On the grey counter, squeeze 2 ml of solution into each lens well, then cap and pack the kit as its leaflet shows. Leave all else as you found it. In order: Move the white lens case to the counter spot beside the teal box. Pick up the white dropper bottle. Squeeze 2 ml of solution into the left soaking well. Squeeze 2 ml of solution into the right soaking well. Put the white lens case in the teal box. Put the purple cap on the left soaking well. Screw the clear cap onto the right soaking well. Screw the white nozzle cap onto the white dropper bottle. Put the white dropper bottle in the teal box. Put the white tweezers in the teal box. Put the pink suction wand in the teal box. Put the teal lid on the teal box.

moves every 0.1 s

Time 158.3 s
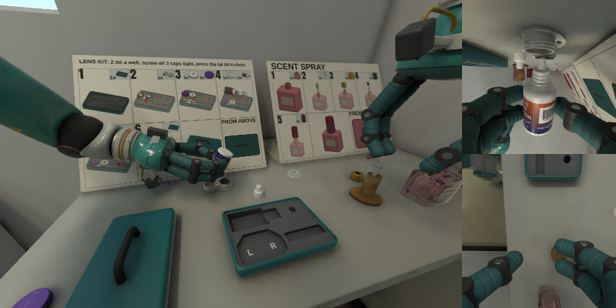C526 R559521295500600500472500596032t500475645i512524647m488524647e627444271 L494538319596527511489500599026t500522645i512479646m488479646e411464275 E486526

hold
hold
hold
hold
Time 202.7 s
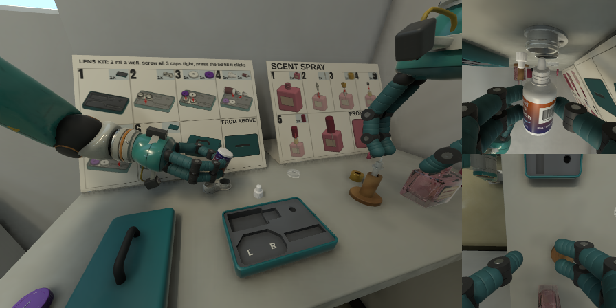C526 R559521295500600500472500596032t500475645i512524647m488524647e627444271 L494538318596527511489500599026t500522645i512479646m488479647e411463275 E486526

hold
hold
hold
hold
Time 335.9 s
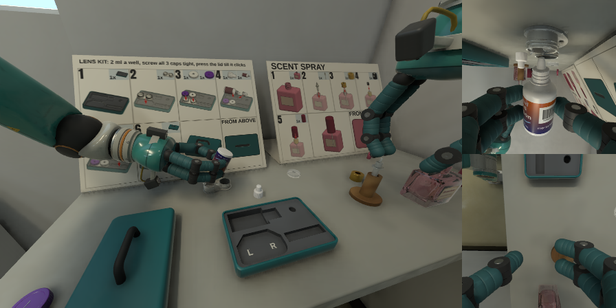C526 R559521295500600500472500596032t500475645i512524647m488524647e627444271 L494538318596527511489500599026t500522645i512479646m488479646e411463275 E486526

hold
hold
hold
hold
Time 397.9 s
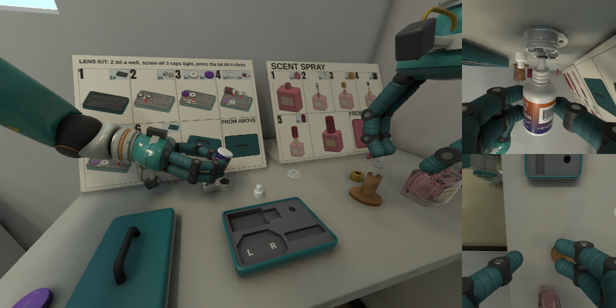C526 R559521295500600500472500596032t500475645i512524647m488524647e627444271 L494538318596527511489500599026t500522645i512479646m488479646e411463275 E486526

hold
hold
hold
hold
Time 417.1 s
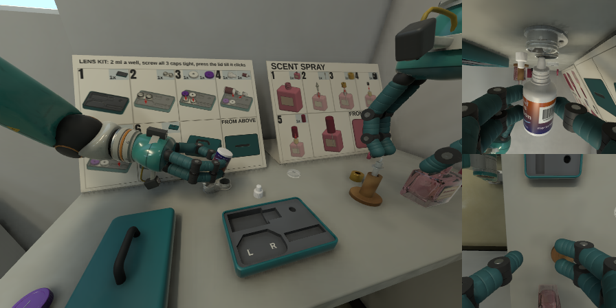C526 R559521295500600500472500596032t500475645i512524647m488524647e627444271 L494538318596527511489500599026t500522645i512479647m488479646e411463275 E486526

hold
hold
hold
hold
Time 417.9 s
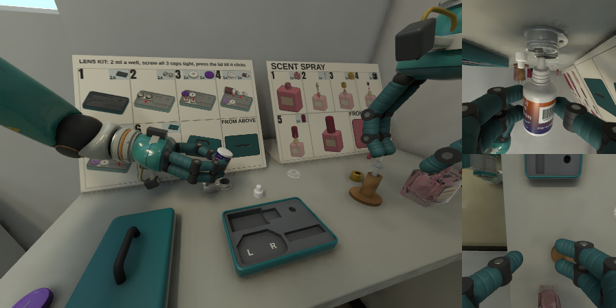C526 R559521295500600500472500596032t500475645i512524647m488524647e627444271 L494538318596527511489500599026t500522645i512479647m488479646e411463275 E486526

hold
hold
hold
hold
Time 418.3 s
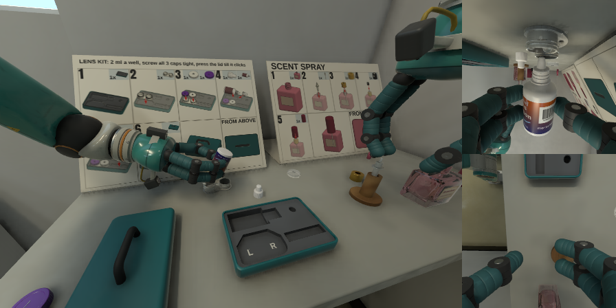C526 R559521295500600500472500596032t500475645i512524647m488524647e627444271 L494538318596527511489500599026t500522645i512479647m488479646e411463275 E486526

hold
hold
hold
Li500510496m500509498
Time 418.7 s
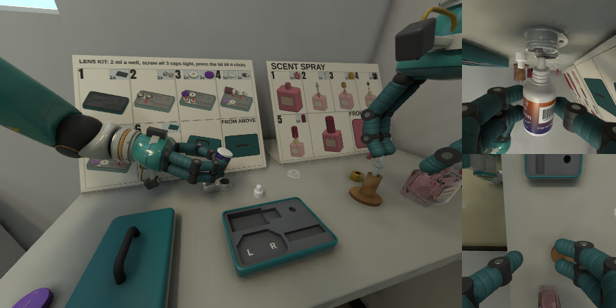C526 R559521295500600500472500596032t500475645i512524647m488524647e627444271 L494538318596527511489500599026t500522645i512479647m488479646e411463275 E486526

hold
hold
hold
hold
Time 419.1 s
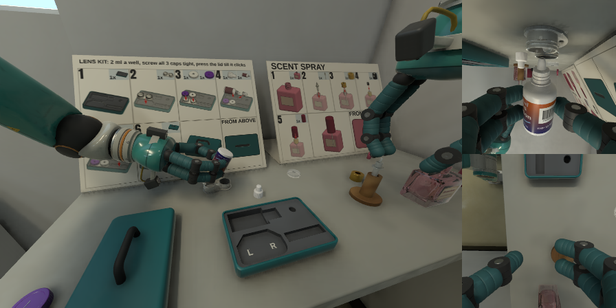C526 R559521295500600500472500596032t500475645i512524647m488524647e627444271 L494538318596527511489500599026t500522645i512479646m488479647e411463275 E486526

hold
hold
hold
hold
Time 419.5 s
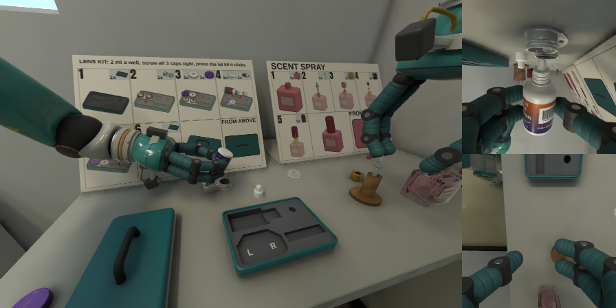C526 R559521295500600500472500596032t500475645i512524647m488524647e627444271 L494538318596527511489500599026t500522645i512479646m488479647e411463275 E486526

hold
hold
hold
hold
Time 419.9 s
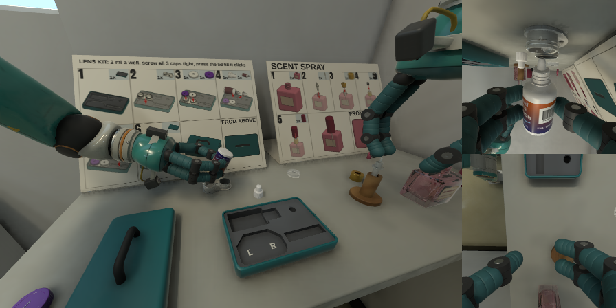C526 R559521295500600500472500596032t500475645i512524647m488524647e627444271 L494538318596527511489500599026t500522645i512479646m488479647e411463275 E486526

hold
hold
hold
hold
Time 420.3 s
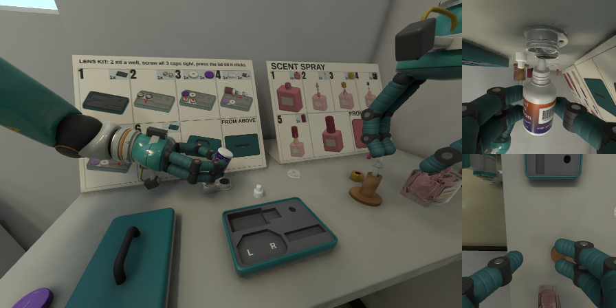C526 R559521295500600500472500596032t500475645i512524647m488524647e627444271 L494538318596527511489500599026t500522645i512479646m488479647e411463275 E486526

hold
hold
hold
hold
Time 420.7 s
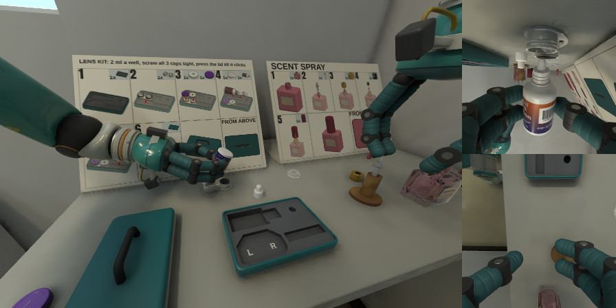C526 R559521295500600500472500596032t500475645i512524647m488524647e627444271 L494538318596527511489500599026t500522645i512479646m488479647e411463275 E486526

hold
hold
hold
hold
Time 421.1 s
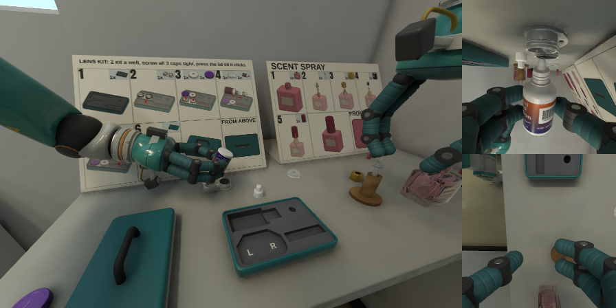C526 R559521295500600500472500596032t500475645i512524647m488524647e627444271 L494538318596527511489500599026t500522645i512479646m488479647e411463275 E486526

hold
hold
hold
hold
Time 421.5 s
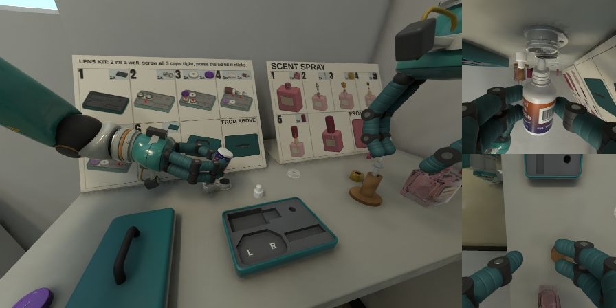C526 R559521295500600500472500596032t500475645i512524647m488524647e627444271 L494538318596527511489500599026t500522645i512479646m488479647e411463275 E486526

hold
hold
hold
hold
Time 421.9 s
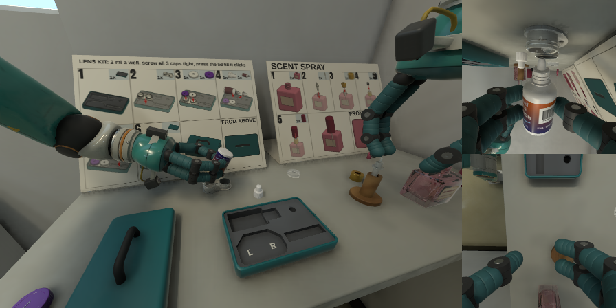C526 R559521295500600500472500596032t500475645i512524647m488524647e627444271 L494538318596527511489500599026t500522645i512479646m488479647e411463275 E486526

hold
hold
hold
hold
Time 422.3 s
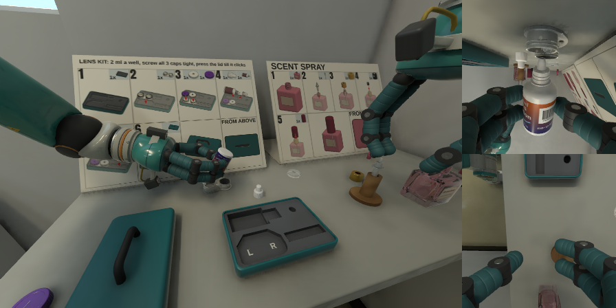C526 R559521295500600500472500596032t500475645i512524647m488524647e627444271 L494538318596527511489500599026t500522645i512479646m488479647e411463275 E486526

hold
hold
Li500509498m500510497
hold
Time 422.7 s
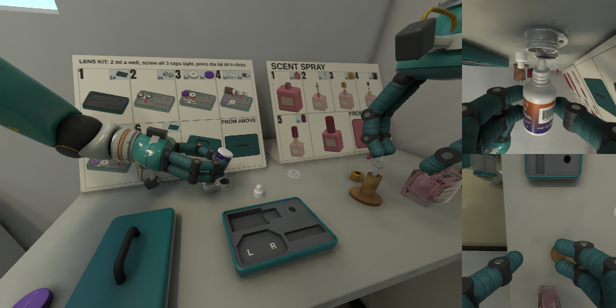C526 R559521295500600500472500596032t500475645i512524647m488524647e627444271 L494538318596527511489500599026t500522645i512479646m488479647e411463275 E486526

hold
hold
hold
hold
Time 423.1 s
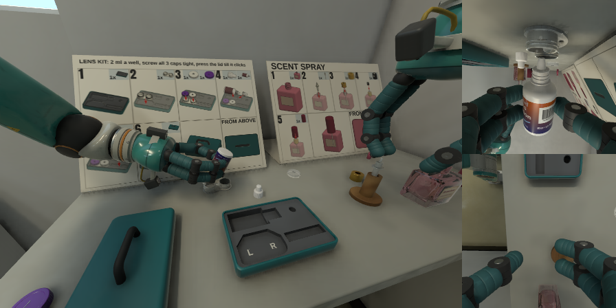C526 R559521295500600500472500596032t500475645i512524647m488524647e627444271 L494538318596527511489500599026t500522645i512479647m488479647e411463275 E486526

hold
hold
hold
hold
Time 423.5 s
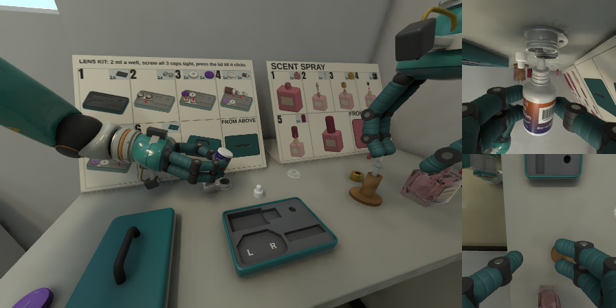C526 R559521295500600500472500596032t500475645i512524647m488524647e627444271 L494538318596527511489500599026t500522645i512479647m488479647e411463275 E486526

hold
hold
hold
hold
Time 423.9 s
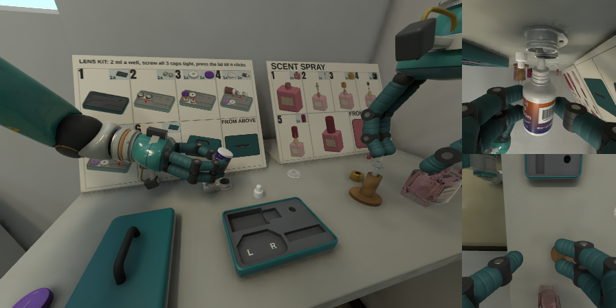C526 R559521295500600500472500596032t500475645i512524647m488524647e627444271 L494538318596527511489500599026t500522645i512479647m488479647e411463275 E486526

hold
hold
hold
hold
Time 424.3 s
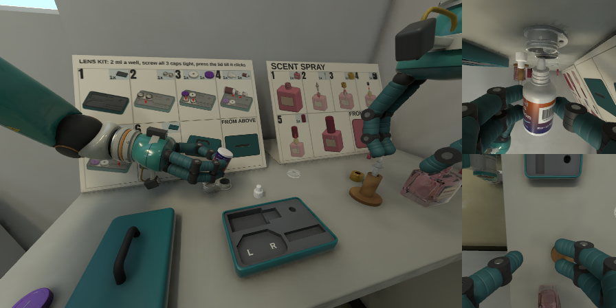C526 R559521295500600500472500596032t500475645i512524647m488524647e627444271 L494538318596527511489500599026t500522645i512479647m488479647e411463275 E486526

hold
hold
hold
hold
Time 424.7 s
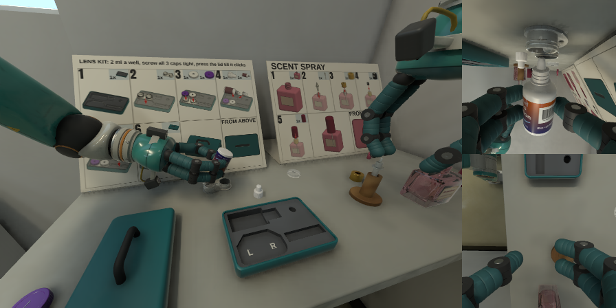C526 R559521295500600500472500596032t500475645i512524647m488524647e627444271 L494538318596527511489500599026t500522645i512479647m488479647e411463275 E486526

hold
hold
hold
hold
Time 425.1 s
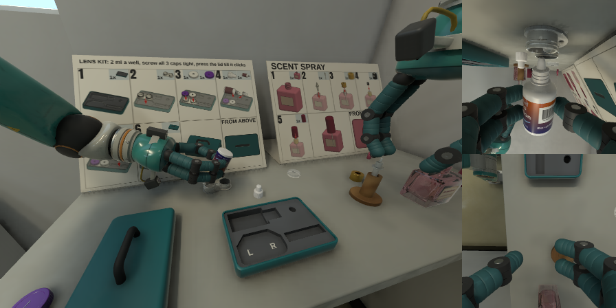C526 R559521295500600500472500596032t500475645i512524647m488524647e627444271 L494538318596527511489500599026t500522645i512479647m488479647e411463275 E486526

hold
hold
hold
hold
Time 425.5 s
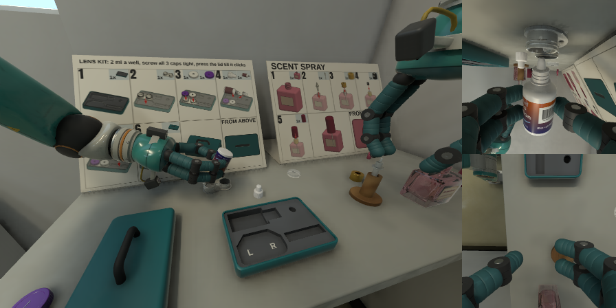C526 R559521295500600500472500596032t500475645i512524647m488524647e627444271 L494538318596527511489500599026t500522645i512479647m488479647e411463275 E486526

hold
hold
hold
hold
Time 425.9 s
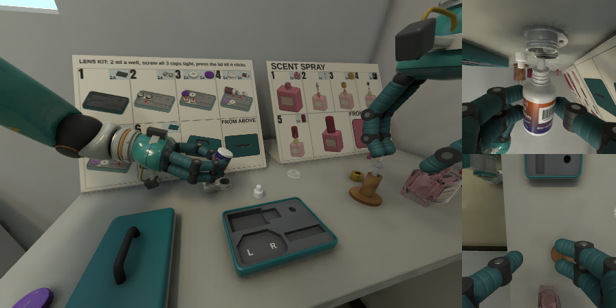C526 R559521295500600500472500596032t500475645i512524647m488524647e627444271 L494538318596527511489500599026t500522645i512479647m488479647e411463275 E486526

hold
hold
hold
hold
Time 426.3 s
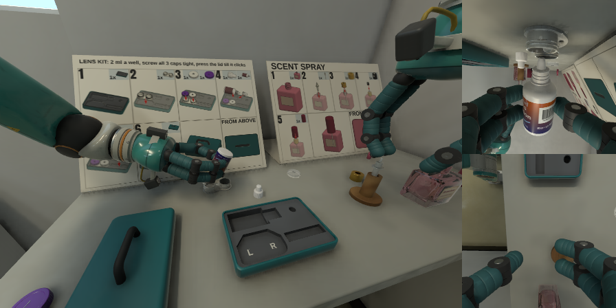C526 R559521295500600500472500596032t500475645i512524647m488524647e627444271 L494538318596527511489500599026t500522645i512479647m488479647e411463275 E486526

hold
hold
hold
hold
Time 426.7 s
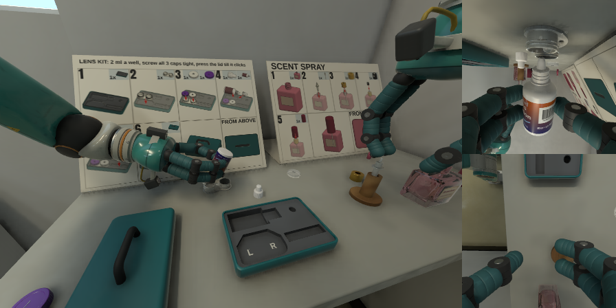C526 R559521295500600500472500596032t500475645i512524647m488524647e627444271 L494538318596527511489500599026t500522645i512479647m488479647e411463275 E486526

hold
hold
hold
Li500510496
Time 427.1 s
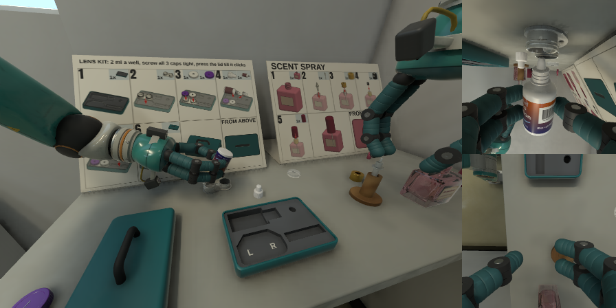C526 R559521295500600500472500596032t500475645i512524647m488524647e627444271 L494538318596527511489500599026t500522645i512479647m488479647e411463275 E486526

hold
hold
hold
hold
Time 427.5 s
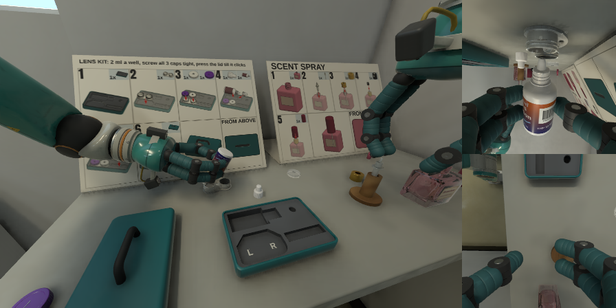C526 R559521295500600500472500596032t500475645i512524647m488524647e627444271 L494538318596527511489500599026t500522645i512479646m488479647e411463275 E486526

hold
hold
hold
hold
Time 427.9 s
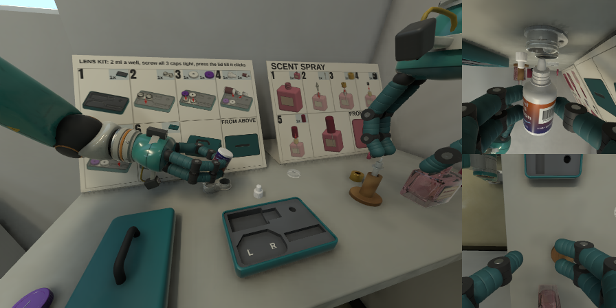C526 R559521295500600500472500596032t500475645i512524647m488524647e627444271 L494538318596527511489500599026t500522645i512479646m488479647e411463275 E486526

hold
hold
hold
hold
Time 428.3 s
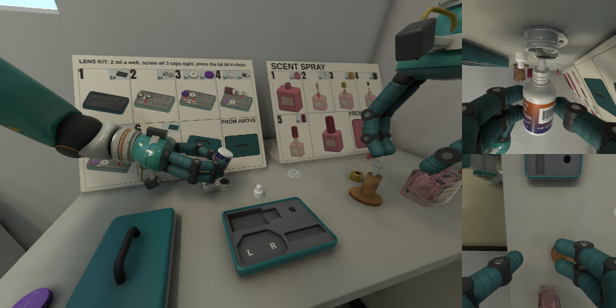C526 R559521295500600500472500596032t500475645i512524647m488524647e627444271 L494538318596527511489500599026t500522645i512479646m488479647e411463275 E486526

hold
hold
hold
hold
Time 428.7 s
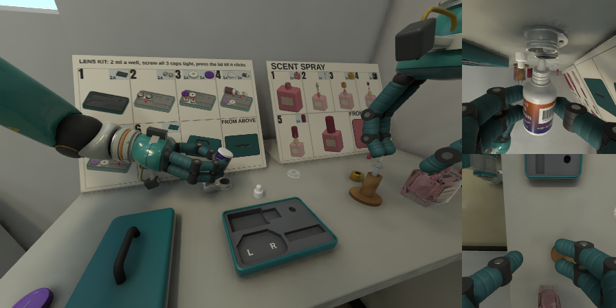C526 R559521295500600500472500596032t500475645i512524647m488524647e627444271 L494538318596527511489500599026t500522645i512479646m488479647e411463275 E486526

hold
hold
hold
hold
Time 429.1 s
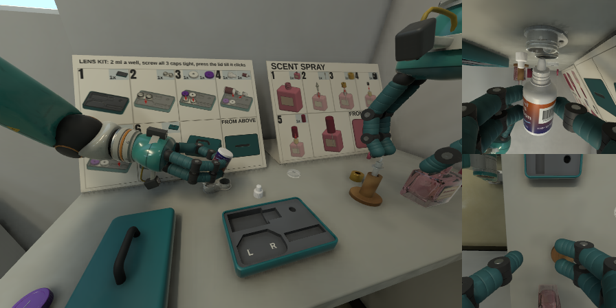C526 R559521295500600500472500596032t500475645i512524647m488524647e627444271 L494538318596527511489500599026t500522645i512479646m488479647e411463275 E486526

Li500509498m500511496
hold
hold
hold
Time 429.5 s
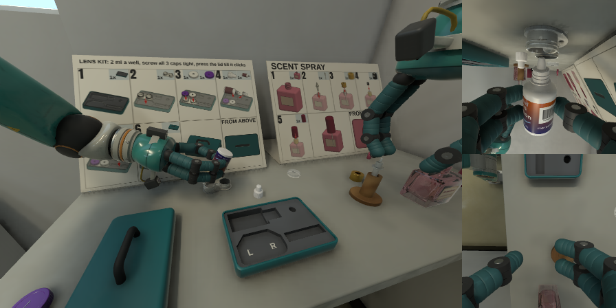C526 R559521295500600500472500596032t500475645i512524647m488524647e627444271 L494538318596527511489500599026t500522645i512479646m488479646e411463275 E486526

hold
hold
hold
hold
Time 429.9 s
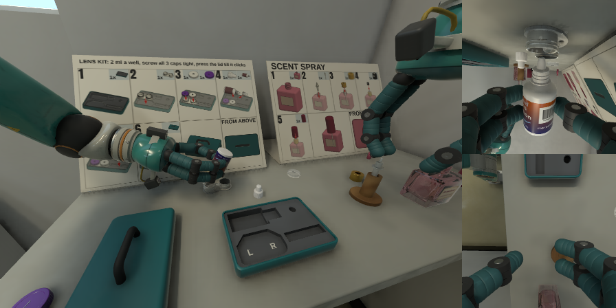C526 R559521295500600500472500596032t500475645i512524647m488524647e627444271 L494538318596527511489500599026t500522645i512479646m488479646e411463275 E486526

hold
hold
hold
hold
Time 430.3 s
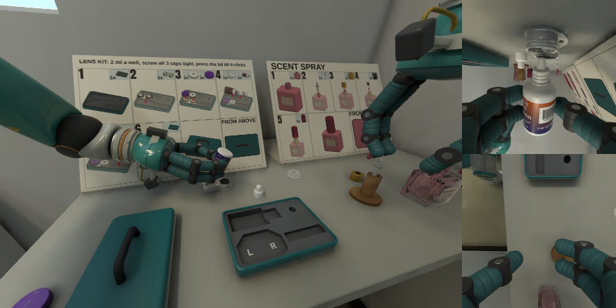C526 R559521295500600500472500596032t500475645i512524647m488524647e627444271 L494538318596527511489500599026t500522645i512479646m488479646e411463275 E486526

hold
hold
hold
hold
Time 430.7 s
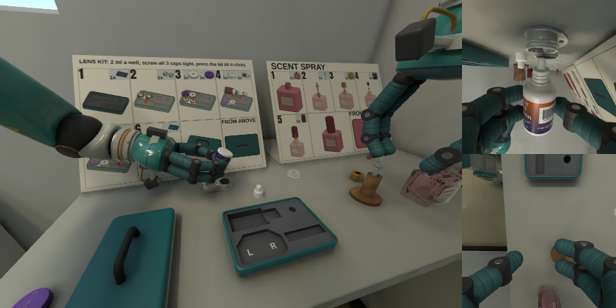C526 R559521295500600500472500596032t500475645i512524647m488524647e627444271 L494538318596527511489500599026t500522645i512479646m488479646e411463275 E486526

hold
hold
hold
hold
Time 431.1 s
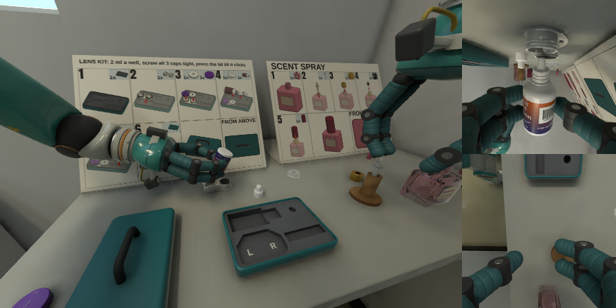C526 R559521295500600500472500596032t500475645i512524647m488524647e627444271 L494538318596527511489500599026t500522645i512479646m488479646e411463275 E486526

hold
hold
hold
hold
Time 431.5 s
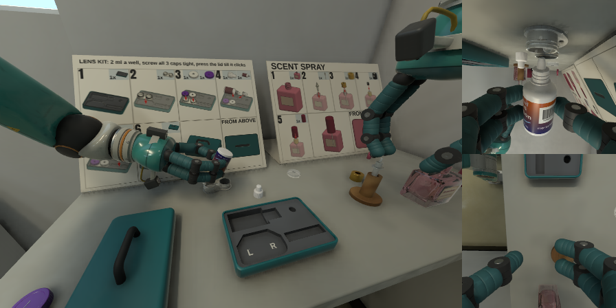C526 R559521295500600500472500596032t500475645i512524647m488524647e627444271 L494538318596527511489500599026t500522645i512479646m488479646e411463275 E486526

hold
hold
hold
hold
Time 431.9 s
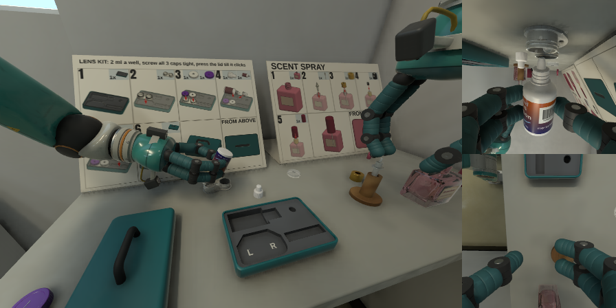C526 R559521295500600500472500596032t500475645i512524647m488524647e627444271 L494538318596527511489500599026t500522645i512479646m488479646e411463275 E486526

hold
hold
hold
hold
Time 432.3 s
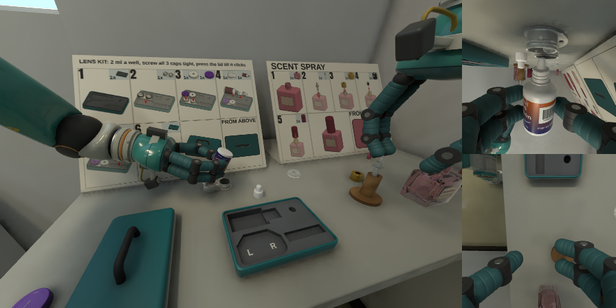C526 R559521295500600500472500596032t500475645i512524647m488524647e627444271 L494538318596527511489500599026t500522645i512479646m488479646e411463275 E486526

hold
hold
hold
hold
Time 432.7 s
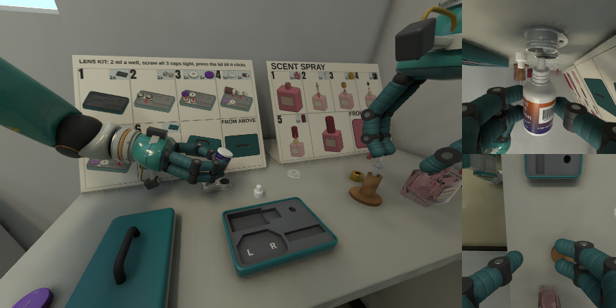C526 R559521295500600500472500596032t500475645i512524647m488524647e627444271 L494538318596527511489500599026t500522645i512479646m488479646e411463275 E486526

hold
hold
hold
hold
